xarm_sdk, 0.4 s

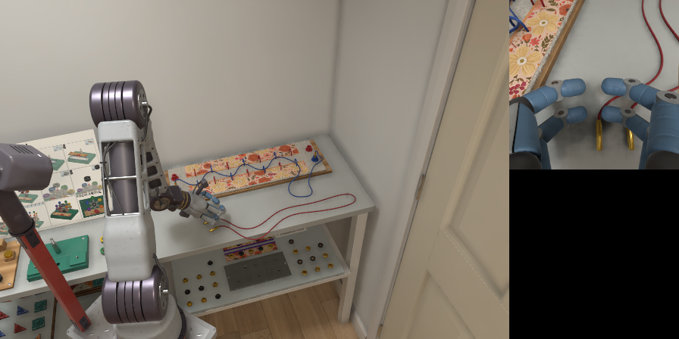R 748 113 30, 64 -33 -70, -45 -89 1, 16, tips 18 -16 131, 18 16 131, -18 16 131, -18 -16 131. Camera -12 -548 1082, 62 41 -66, 51 -86 -5
arm.set_servo_cartesian([747.8, 112.6, 29.7, 179.2, -45.6, -26.0])
arm.set_gripper_position(107)
arm.move_thumb(18.4, -16.2, 130.8)
arm.move_index(18.4, 15.8, 130.6)
arm.move_middle(-18.4, 16.0, 130.6)
arm.move_ring(-18.4, -16.3, 131.0)

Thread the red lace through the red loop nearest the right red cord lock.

arm.set_servo_cartesian([745.2, 108.8, 23.8, 179.3, -45.6, -26.1])
arm.set_gripper_position(89)
arm.move_thumb(18.4, -14.2, 130.8)
arm.move_index(18.4, 13.8, 130.6)
arm.move_middle(-18.4, 14.0, 130.6)
arm.move_ring(-18.4, -14.3, 131.0)
